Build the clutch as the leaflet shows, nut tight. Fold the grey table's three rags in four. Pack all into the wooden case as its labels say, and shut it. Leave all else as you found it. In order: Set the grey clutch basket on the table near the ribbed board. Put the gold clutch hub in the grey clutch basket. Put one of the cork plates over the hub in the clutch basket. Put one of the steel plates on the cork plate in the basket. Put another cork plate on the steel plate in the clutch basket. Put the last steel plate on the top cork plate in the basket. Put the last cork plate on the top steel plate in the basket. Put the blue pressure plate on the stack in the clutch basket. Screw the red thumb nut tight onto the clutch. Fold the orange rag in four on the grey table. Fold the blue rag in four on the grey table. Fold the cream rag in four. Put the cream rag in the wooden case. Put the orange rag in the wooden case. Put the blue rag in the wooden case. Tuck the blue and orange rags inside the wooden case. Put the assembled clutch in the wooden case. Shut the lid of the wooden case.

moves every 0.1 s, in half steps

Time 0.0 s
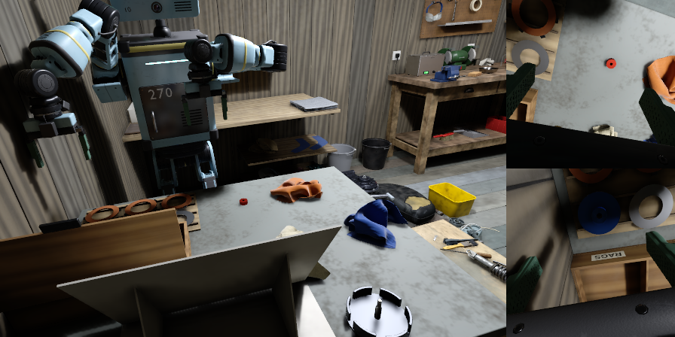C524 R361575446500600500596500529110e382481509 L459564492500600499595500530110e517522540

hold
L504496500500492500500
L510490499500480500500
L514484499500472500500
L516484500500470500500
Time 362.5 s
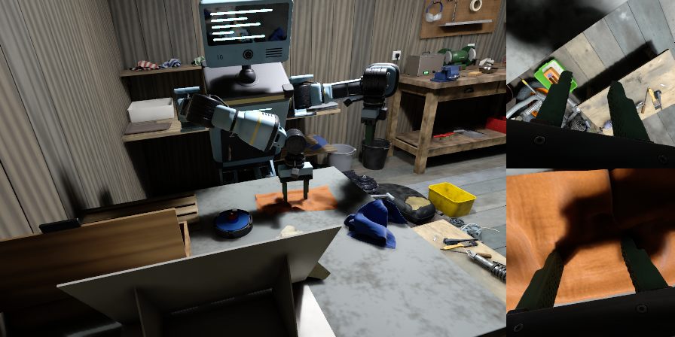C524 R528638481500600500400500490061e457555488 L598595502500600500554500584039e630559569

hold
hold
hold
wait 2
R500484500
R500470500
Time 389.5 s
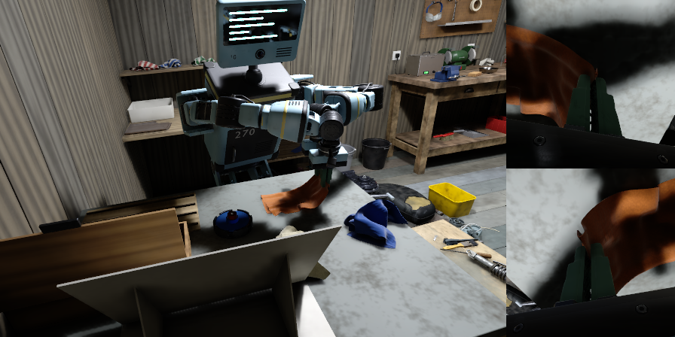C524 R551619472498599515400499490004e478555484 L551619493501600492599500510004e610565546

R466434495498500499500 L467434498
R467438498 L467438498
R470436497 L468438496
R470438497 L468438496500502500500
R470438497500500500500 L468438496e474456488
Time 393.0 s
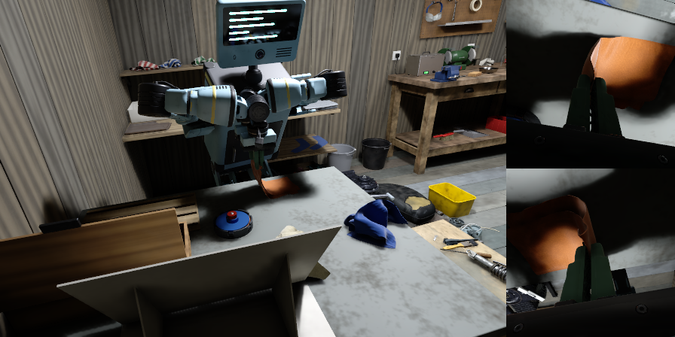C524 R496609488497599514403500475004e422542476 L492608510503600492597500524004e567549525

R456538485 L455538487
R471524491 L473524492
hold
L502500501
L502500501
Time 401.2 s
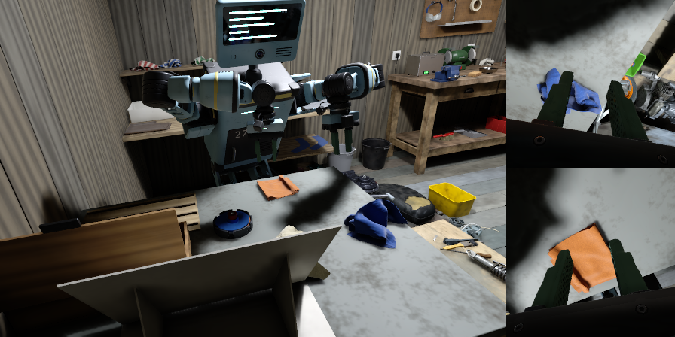C524 R504596476500600500400500503040e427534479 L569594479508597479593501537037e611548551

R476490478500518500500 L516492408485508494500
R476490478500518500500 L516492408483506493500
R475490479500518500500 L517492411483506493500
R477490480500518500500 L516492417485506494500
R486494488 L509496446
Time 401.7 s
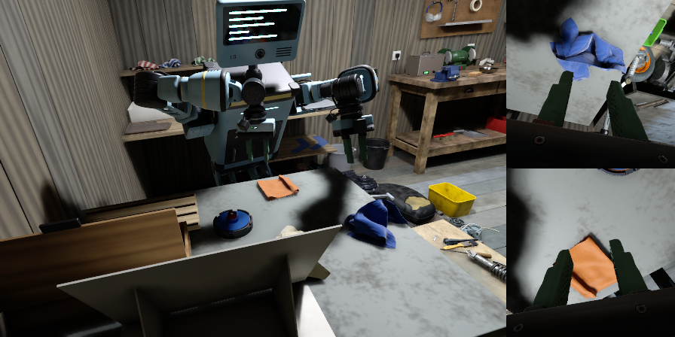C524 R497593470501600500402501520040e421534480 L574592455511593466595500531037e602550542

R496498495 L503498479496502498500
hold
hold
L524526493498498499494
L548552483497496501500
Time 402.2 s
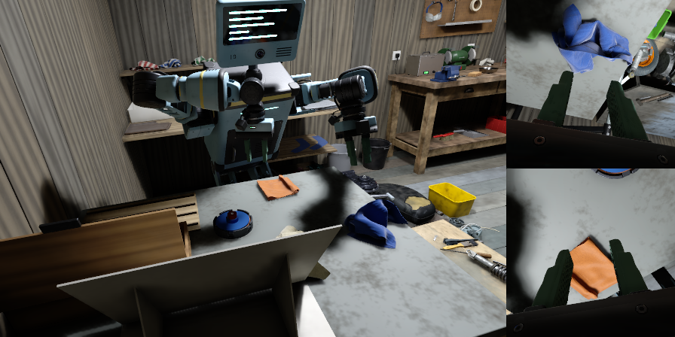C524 R496593470501600500402500521040e420534480 L576594452512593464595499530034e601551541

L561566481497494501500e514528503
L561564481498492499500e511528501
L559562480498494499500
L559564480498494499500
L559562480497494501500
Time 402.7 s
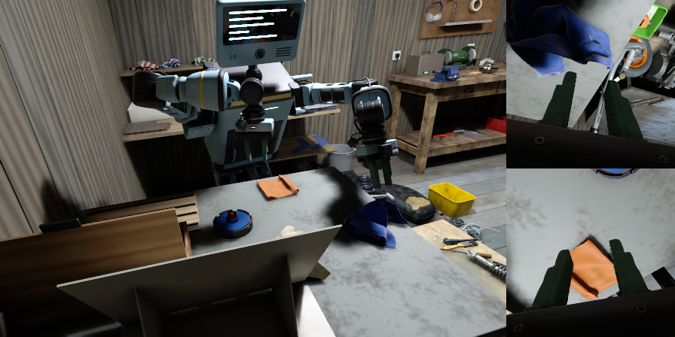C524 R496593470500600500402500521040e420534480 L592611446514592464593500536031e604561541

L553558481497494501500
L534536489
L511512497
hold
hold
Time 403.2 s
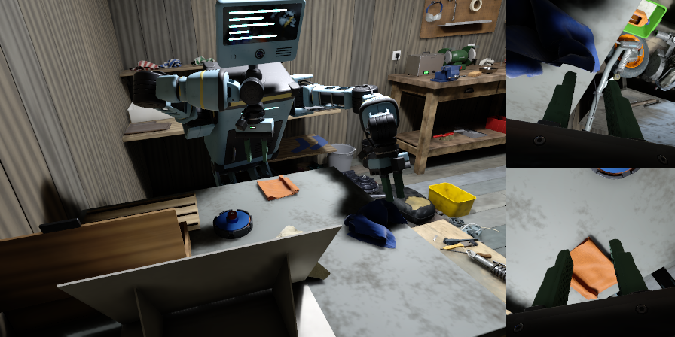C524 R496593470500600500402500521040e420534480 L600619444515592463592500538031e603566540

L505510496500500500503
L508522490
L508528489503500499500
L508526489
L507528488
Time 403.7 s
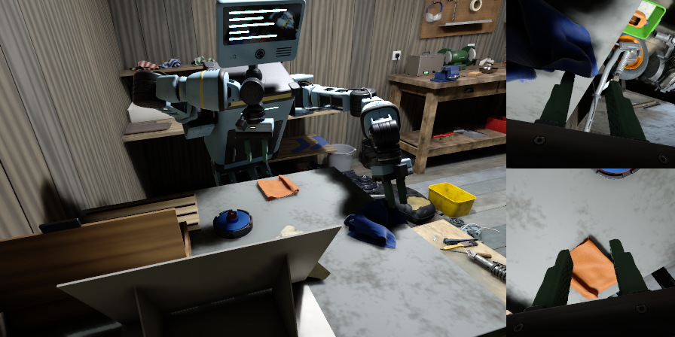C524 R497593470500600500402500521040e420534480 L601624442515592464592500538034e601568538

L507528488
L506528489
L503528490
L504528489
L504526489
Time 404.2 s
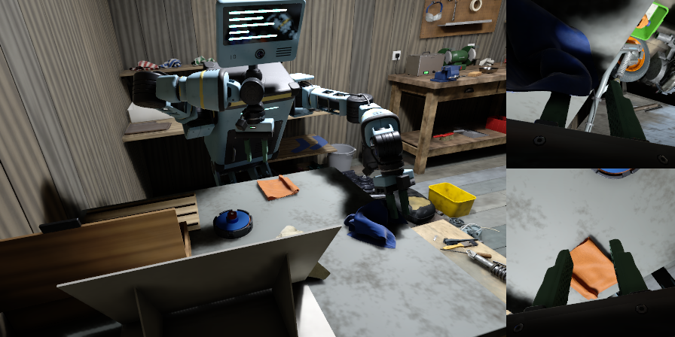C524 R497593470500600500402500521040e420534480 L603631439515592464592500538034e597573535

L502516492
L501504498
hold
L502500501500500500466
hold
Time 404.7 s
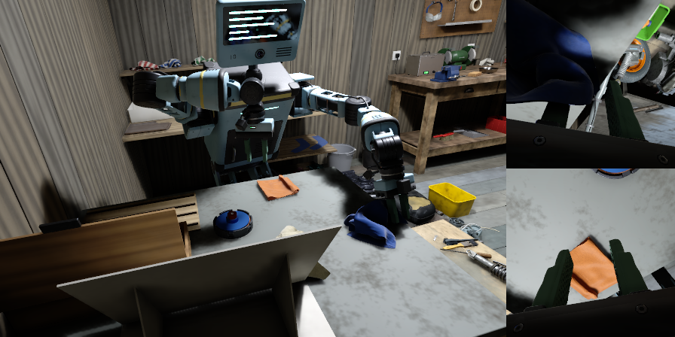C524 R497593470500600500402500521040e420534480 L603634438515592464592500538033e595575534

hold
hold
hold
hold
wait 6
L493484505
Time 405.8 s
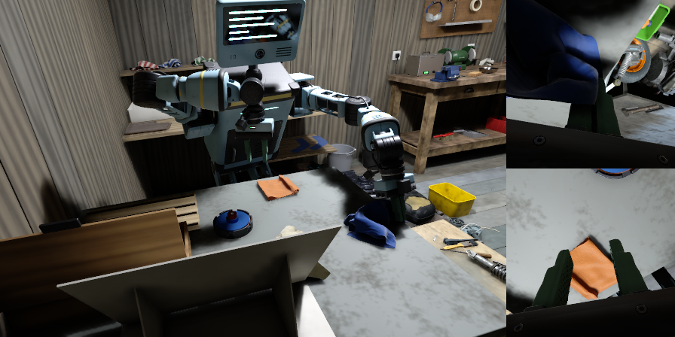C524 R497593470500600500402500521040e420534480 L603634438515592464592500538002e595575534

L484466509
L480458512
L481460515
L482460513
L482460513499500502500
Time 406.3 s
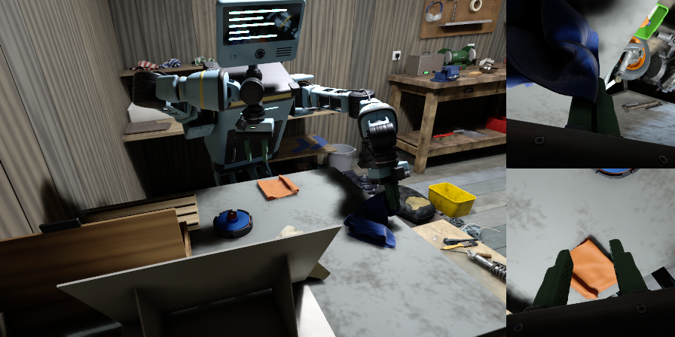C524 R497593470500600500402500521040e420534480 L599624441515592464592499538002e600568537

L480460512
L483464511
L489476508
hold
hold
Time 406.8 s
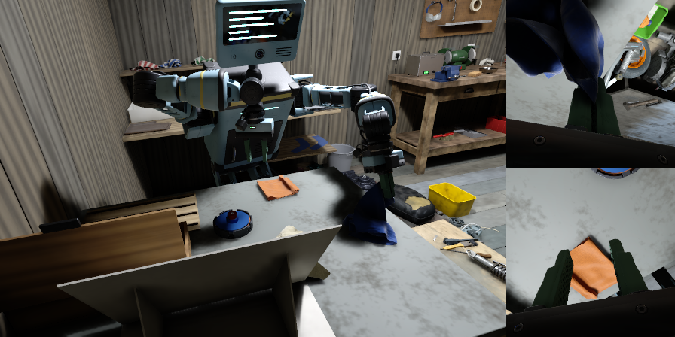C524 R496593470500600500402500521040e420534480 L595617443515592464592500538002e602564539

hold
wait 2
R500500496504510497526 L489472499493502496500
R500500491508520498500 L480446498487506495500
R499500490511524497500e497500501 L478432499485506494500
R499500490511524497500 L478434499485506494500
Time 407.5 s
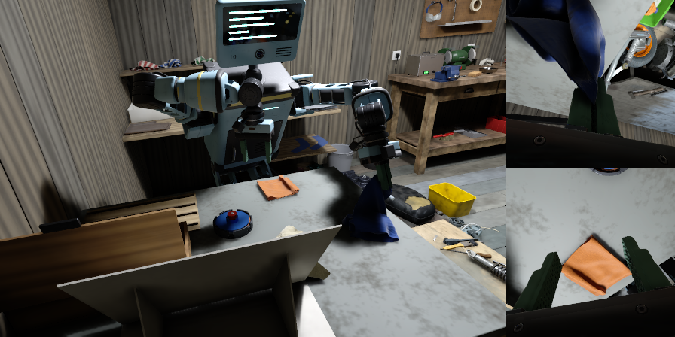C524 R496593468502600505405501533066e420534479 L592607443516588456593500535002e604560541

R500498488510524494500 L476432498482506495500
R500500488510524494500 L478434499482506495500
R499500490511524497500 L478434499485506494500e504464514
R500500491511524497533 L478432499485506494500
R501500489510522494500 L477430505483504493500
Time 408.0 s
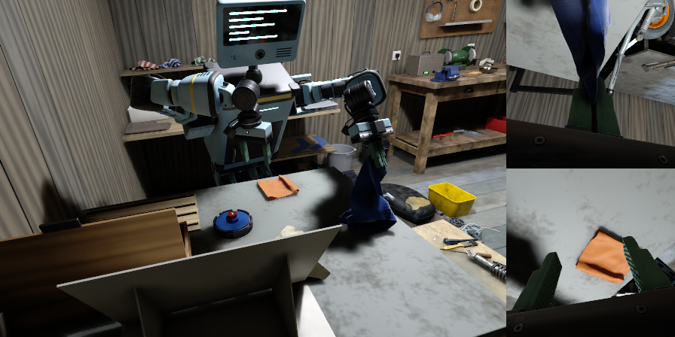C524 R496593465508599514415500553071e418536479 L585589443518580442595500530002e606551545

R501498489509522491500 L477426513482502495500
R500500488509524491500 L477426517482500495500
R501500489508524493500 L477426517481500494500
R501500489508522493500 L478426515481500494500
R502498488509522491500 L478424515482500495500
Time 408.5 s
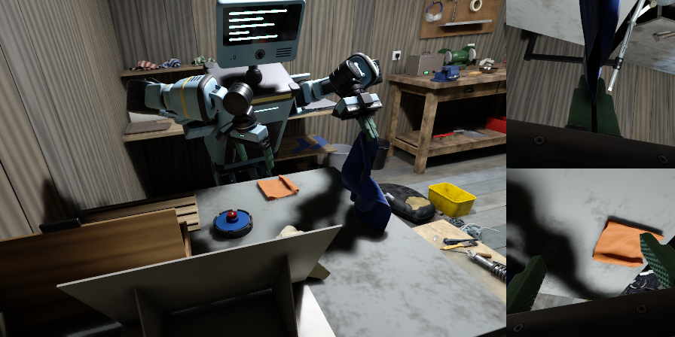C524 R497593463519596519428500570099e414539479 L579569447522567429595500530002e608543550

R500498487509524491500 L475426516482500495500
R500498487509524491511 L475426516482500495500
R502500488508524490500 L475438521487500495500
R502500488506524489500 L475450525491500495500
R502500488505524491500 L474456527495500497500
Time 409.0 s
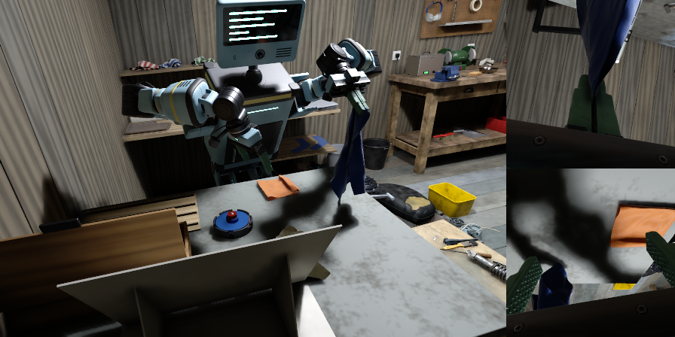C524 R497593459532593520446500584110e409542479 L573552452525556421595500530002e607536554

R500498487505526491500e478502506 L473456529496500500500
R500498487504526489500e478502506 L473458529496502500500
R501498485504526489500e478504506 L474458527494502499500
R501498485506526489500e478506506 L474458527495500497500
R502498488506522489500e483502507 L475460525495500497500
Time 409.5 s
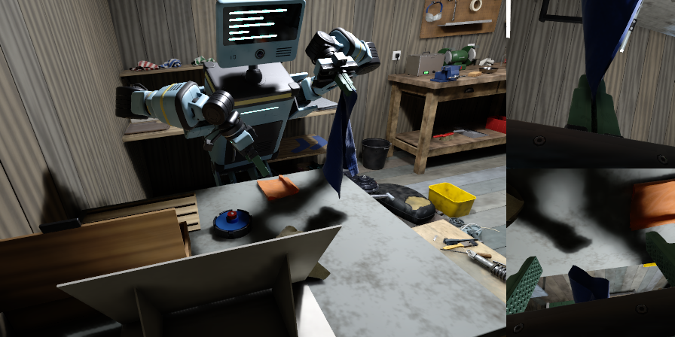C524 R497592455544588515468500595110e404543481 L565540460526551418595500530002e605529557

R500500491504514493500e489504503 L482476515
L494492506
hold
hold
hold
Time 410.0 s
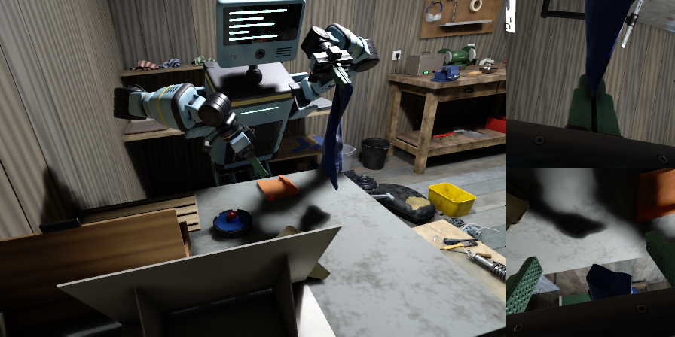C524 R497592454548587514474499596110e402543481 L563537462526550417596500530002e605528557

hold
hold
hold
hold
hold
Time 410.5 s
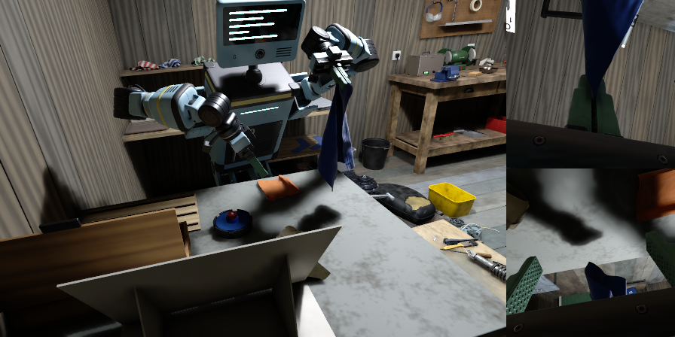C524 R497592454548587514474499596110e402543481 L563537462526550417596500530002e605528557

hold
hold
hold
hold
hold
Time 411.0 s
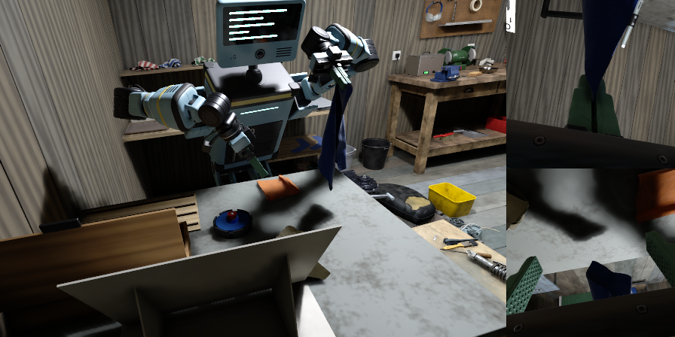C524 R497592454548587514474499596110e402543481 L563537462526550417596500530002e605528557

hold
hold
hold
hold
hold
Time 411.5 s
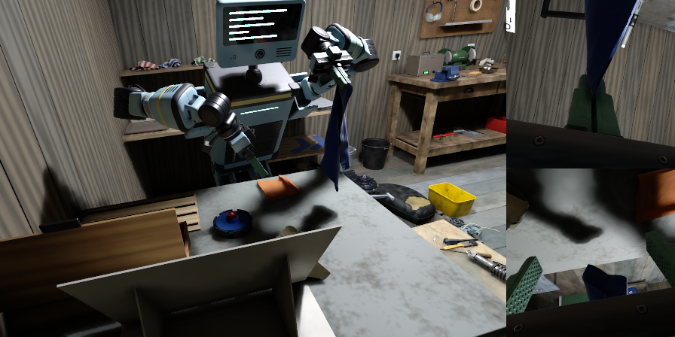C524 R497592454548587514474499596110e402543481 L563537462526550417596500530002e605528557

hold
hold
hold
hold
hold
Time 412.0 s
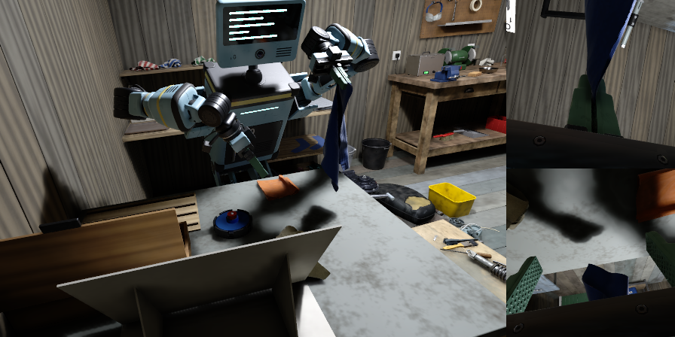C524 R497592454548587514474499596110e402543481 L563537462526550417596500530002e605528557

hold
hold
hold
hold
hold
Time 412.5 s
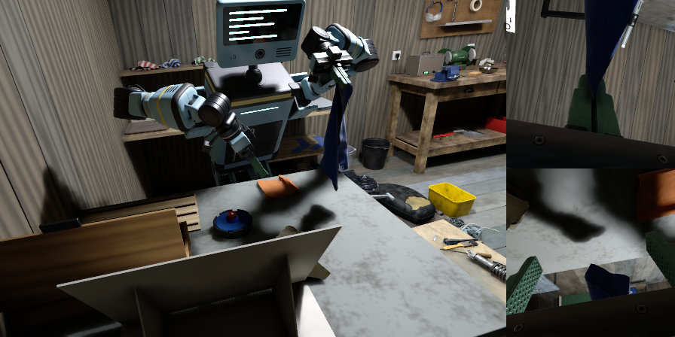C524 R497592454548587514474499596110e402543481 L563537462526550417596500530002e605528557

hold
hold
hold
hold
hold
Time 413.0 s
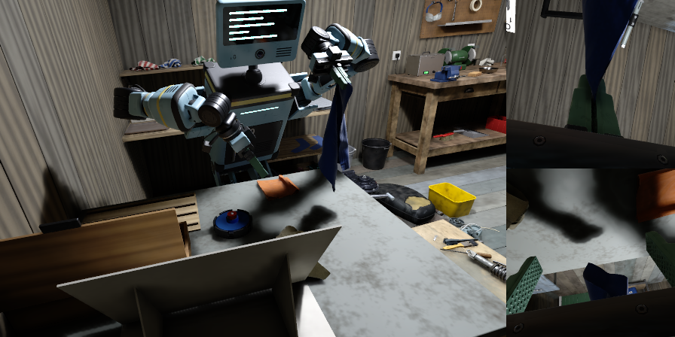C524 R497592454548587514474499596110e402543481 L563537462526550417596500530002e605528557

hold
R503498504 L501502503504488505500
R506496506499500497500 L502504508510478508500e479502475
R506496506500500496500 L501504510511474508500
R506496506 L504506509511472508500
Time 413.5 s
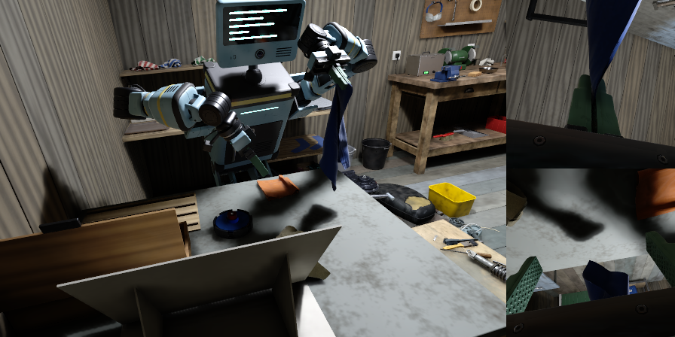C524 R498592455549586513474500596110e402543481 L564538463533556424591502541002e601528554

R506496506502500496500 L503504511511472508500
R506496506500500496500 L502504513513474509500
R506498506500500496500 L502504513513474509500
R506496506 L503504511511472508500
R506496506502500496500 L503504511512472507500
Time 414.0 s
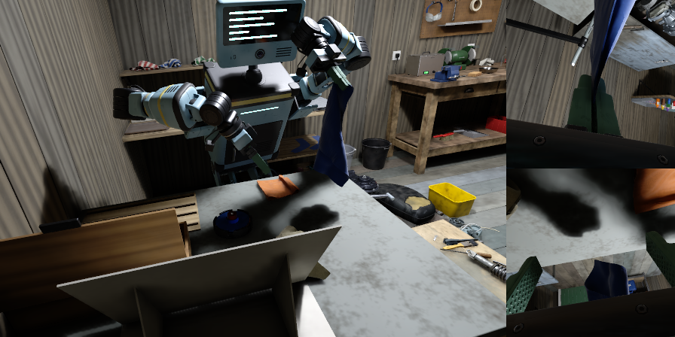C524 R500591456552584514474500596110e402544481 L565539466545567441578504563002e593524549

R506496506 L500504512512474507500e466484488
R504496505500500496500 L500504512511472508500e467486489
R506494506 L500504512511472508500e468492487
R506496506502500496500 L500504512511474508500
R508496507502500496500 L500504512511474508500
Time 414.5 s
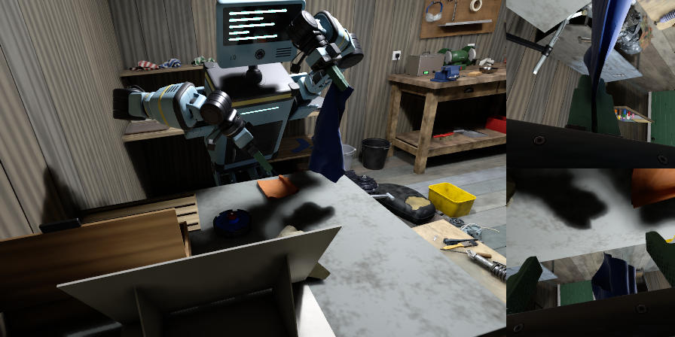C524 R502589458554583515474500596110e402544481 L565540470552576461560501580002e585522546

R506496506 L503504511508472511500
R508496507499500497500 L504506509503472511500
R509496505500500496500 L505506507501474510500
R509498505 L503504506503474511500
R506498506501500498500 L503504506503474511500e482494495
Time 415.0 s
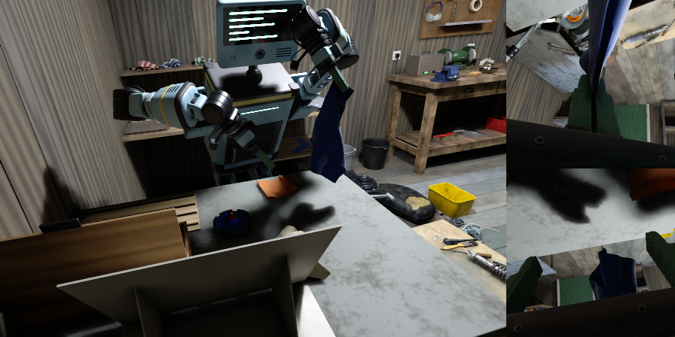C524 R504588459557581515474501597110e402544481 L566541472551583477538502592002e580522543

R508496507501500498500 L502504508501474510500
R508496507502500496500 L502502508501474510500
R509498505 L503504506501474510500e483492498
R509498505502500496500 L503506506501472510500e480486503
R509496505 L502504508501472510500e482488504
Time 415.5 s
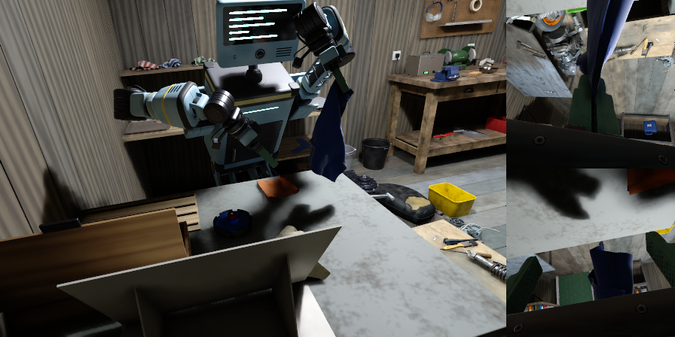C524 R506588461559579516474500597110e402544481 L566542474547588491514503599002e575520542

R508496507499500497500 L502504508501474510500e484492500
R508494507499500497500 L501502507501474510500e484492500
R508496507502500496500 L502504505502474513500e482492499
R509498505 L502504505502474513500
R509498505499500497500 L502504505501474510500e484494500
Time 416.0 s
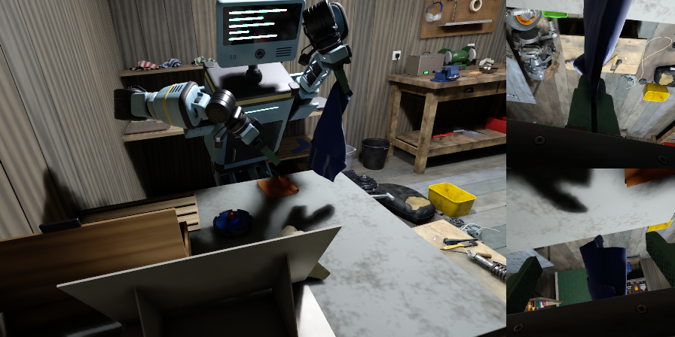C524 R508587462561578517474500597110e403544481 L567543476538592503489502599002e571518542

R507496504499500497500 L502504505502476508500
R503498504 L500500504502484505500e486496501
hold
R500500500
hold
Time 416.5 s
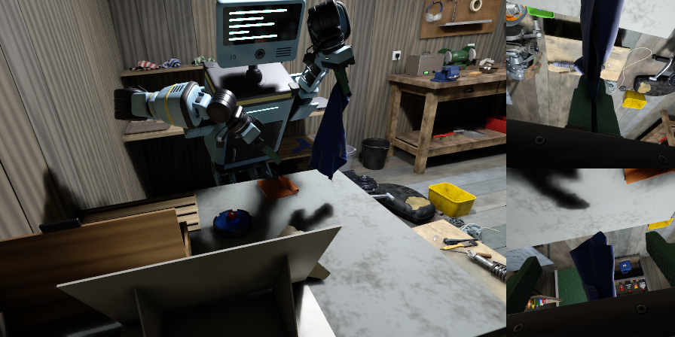C524 R509586463562577516474500597110e403544481 L567544476534594508478500598002e568517542

hold
hold
hold
hold
hold
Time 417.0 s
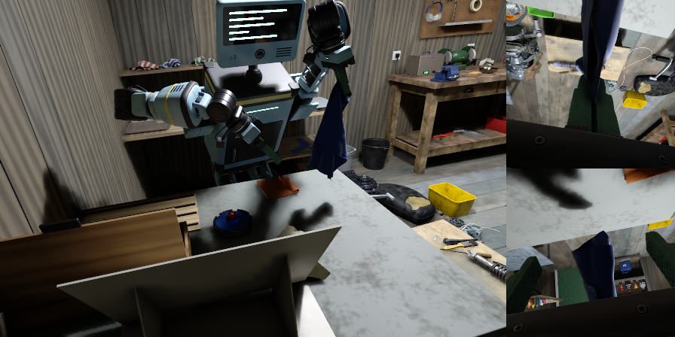C524 R509586463562577516474501597110e403544481 L567544476534594508478500598002e568517542

hold
hold
hold
hold
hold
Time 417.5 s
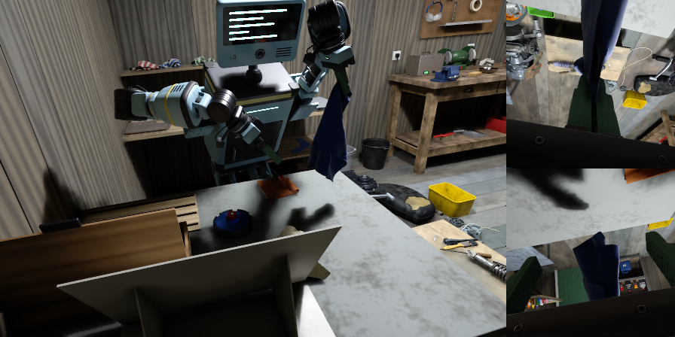C524 R509586463562577516474501597110e403544481 L567544476534594508478500598002e568517542

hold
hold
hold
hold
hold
